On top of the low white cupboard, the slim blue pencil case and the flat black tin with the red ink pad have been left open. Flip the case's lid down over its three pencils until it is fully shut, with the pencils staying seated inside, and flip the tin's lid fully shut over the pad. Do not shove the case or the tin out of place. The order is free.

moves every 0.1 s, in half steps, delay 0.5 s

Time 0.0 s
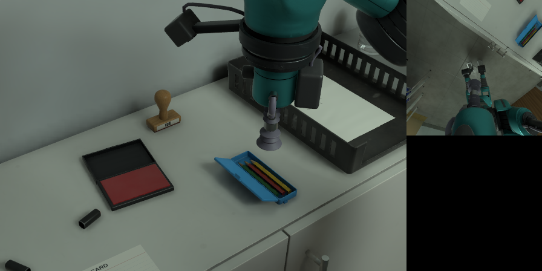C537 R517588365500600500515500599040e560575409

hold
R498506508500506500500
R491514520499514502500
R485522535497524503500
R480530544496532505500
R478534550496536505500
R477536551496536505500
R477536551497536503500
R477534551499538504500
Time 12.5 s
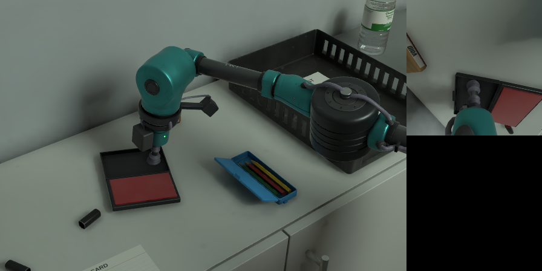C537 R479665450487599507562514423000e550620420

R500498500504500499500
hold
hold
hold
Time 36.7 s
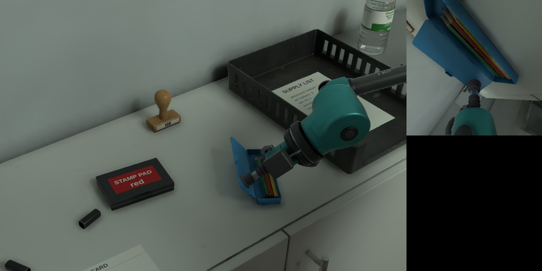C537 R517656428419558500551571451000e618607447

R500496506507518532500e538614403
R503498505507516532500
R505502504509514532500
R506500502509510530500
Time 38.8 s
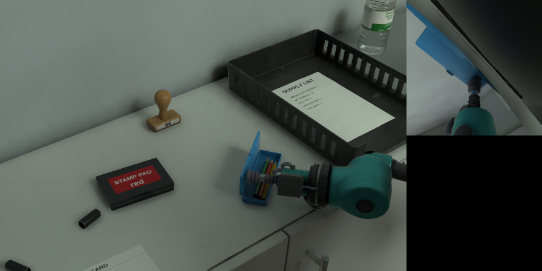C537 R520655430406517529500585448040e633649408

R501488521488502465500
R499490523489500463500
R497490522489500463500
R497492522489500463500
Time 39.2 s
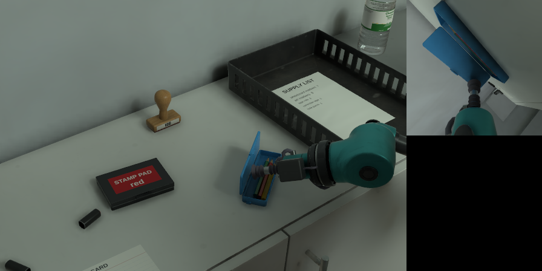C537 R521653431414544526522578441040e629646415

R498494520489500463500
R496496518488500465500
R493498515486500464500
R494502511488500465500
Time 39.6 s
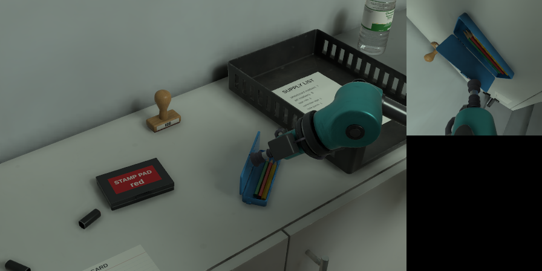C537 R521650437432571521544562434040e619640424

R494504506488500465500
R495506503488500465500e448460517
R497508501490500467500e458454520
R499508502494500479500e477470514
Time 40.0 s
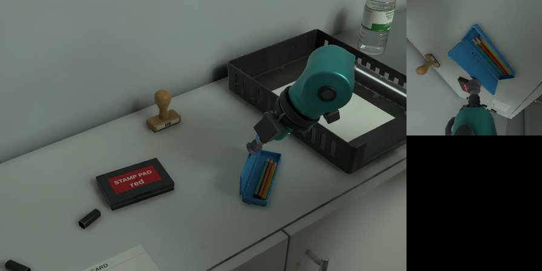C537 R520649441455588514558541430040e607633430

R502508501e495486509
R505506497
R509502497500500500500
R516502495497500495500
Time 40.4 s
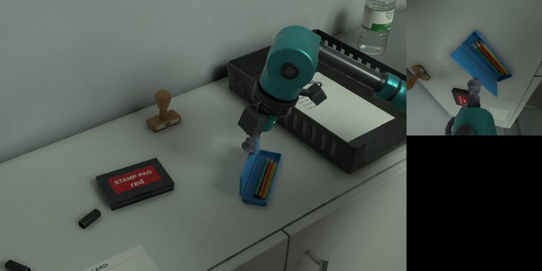C537 R519651442480598506566518427040e596625434

R521502494495500488500
R523506493495500484500e500490506
R524510491495500482500e501486511
R526518492495500484500e504492508
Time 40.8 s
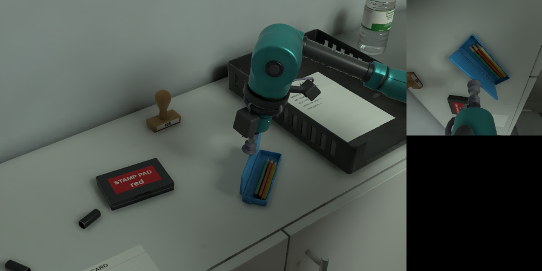C537 R520652441483598505567515427040e597623435

R523524493495500488500e510502501
R518526495e513508498
R514526496
R498514499
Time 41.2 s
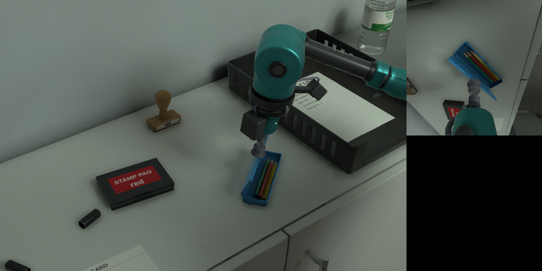C537 R525653440492600502568507427040e597621437

R482500505
R484506505
R493520502
R500526500
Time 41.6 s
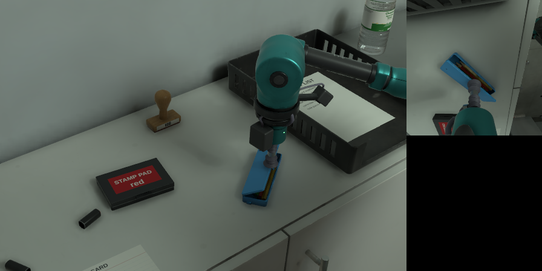C537 R529658439500600500568500427040e600622437

R500526500500500500460
R500524500
R500524500
R500526500
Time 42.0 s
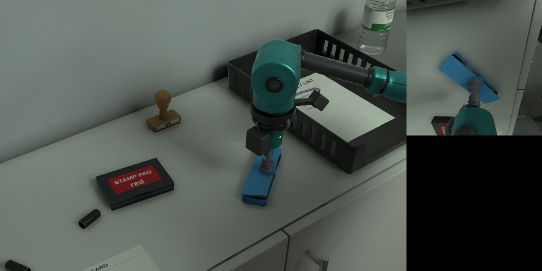C537 R527661439500600500568500427040e597623435

R500528500
hold
R500528500
hold
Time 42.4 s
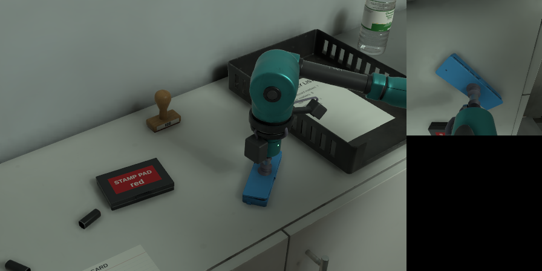C537 R527663439499600500568501427000e597623435

hold
R502508501
R502490501499498496500
R499486502501490498500
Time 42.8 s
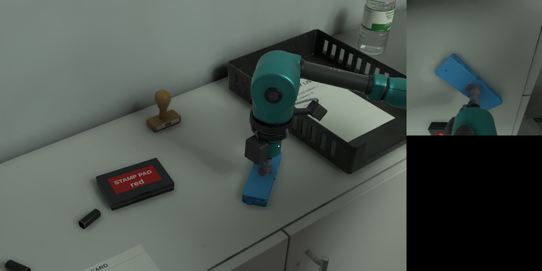C537 R527664439498600500568501427000e598624435

R500486500500480500500
R500494500499474502500
R499498502499470502500
R499500502500466500500
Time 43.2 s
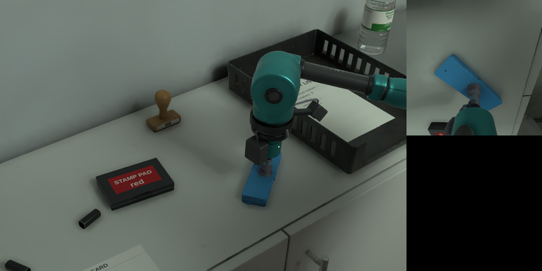C537 R527663439499600500568500427000e597623435

R499500502500466500500
R499500502500468500500e500500500
R501500503499468502500
R499500502499468502500
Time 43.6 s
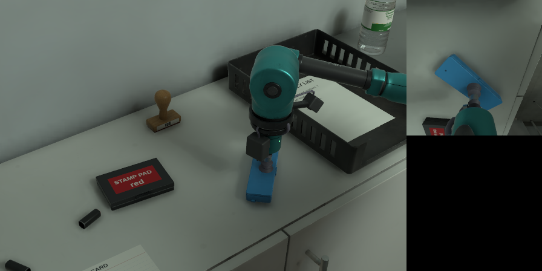C537 R527661439499600500579500439000e597621436

R499500502500468500500
R500500500500468500500
R500500500500468500500
R499500502500466500500
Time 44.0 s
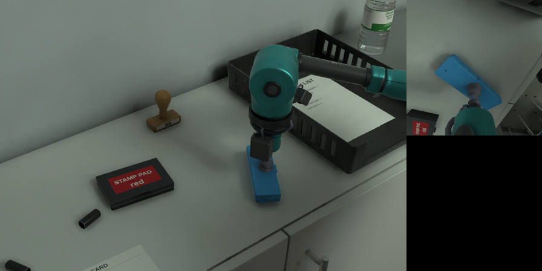C537 R527661440500600500592500461000e597621437

R499500502500468500500
R500500500499474502500
R500500500500480500530
R500500500500488500500
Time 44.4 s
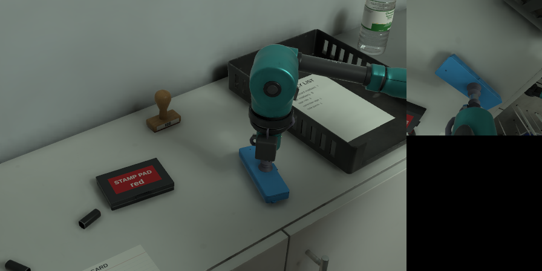C537 R527661440500600500599500485000e597619438

hold
hold
hold
hold
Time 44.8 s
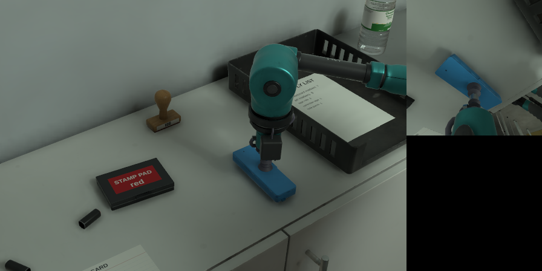C537 R527661440499600500600501508000e597618438

hold
hold
hold
hold
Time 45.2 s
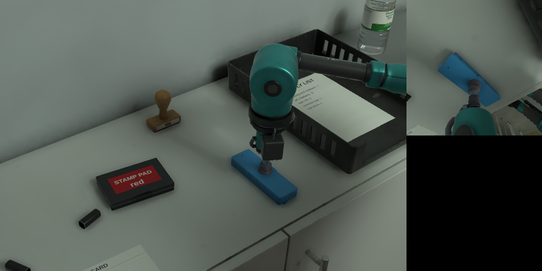C537 R527661440499600500599501511040e597618438

R500480500
R503454499
R508432494e501484509
R514420490e505472516
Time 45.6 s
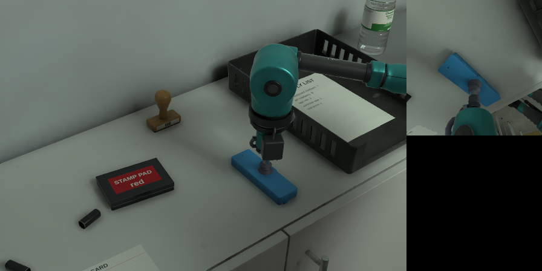C537 R527661440499600500599501511040e597618438

R525418483e514450528
R533424477e522440530
R533442477e524450524
R528464479e518470514
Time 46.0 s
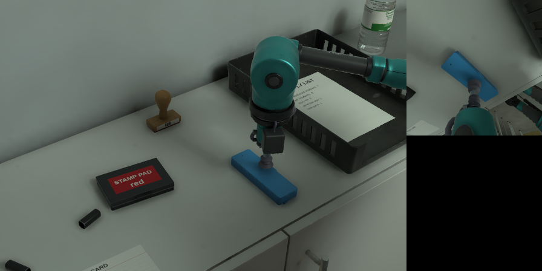C537 R527654440499600500599501511040e598616440

R516484488
R505496497
hold
hold
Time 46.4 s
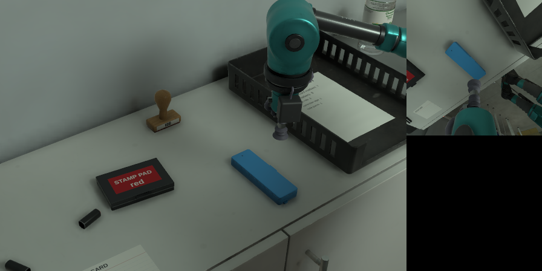C537 R534636435499600500599501511040e602605446

hold
hold
hold
hold
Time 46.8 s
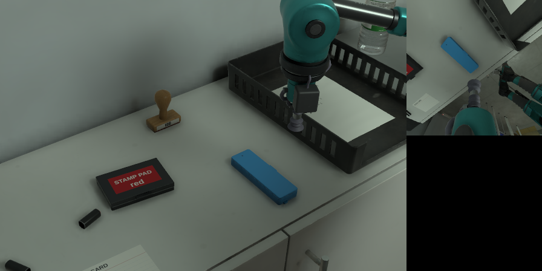C537 R536634434499600500599501511040e604603446

hold
hold
hold
hold
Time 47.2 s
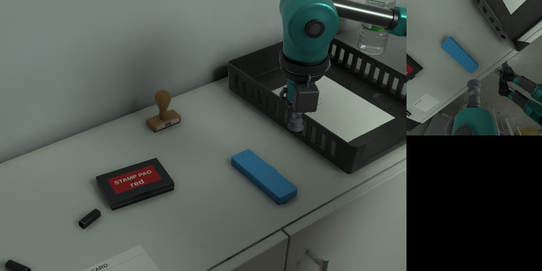C537 R536634434499600500599501511040e604603446

hold
hold
hold
hold
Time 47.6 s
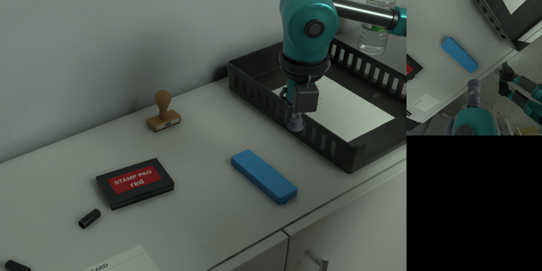C537 R536634434499600500599501511040e604603446

done
